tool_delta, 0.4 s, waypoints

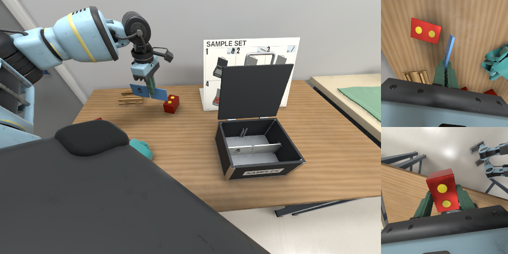R 417 201 -8, 0 100 8, -82 4 -57, 50. L -153 325 464, 1 100 0, -25 0 -97, 3. Base. Head 36 50. Camera 465, 0 77 64, 100 0 0

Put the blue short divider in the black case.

R500500498500500500490 L643577477500500534497 B500500500 E499500
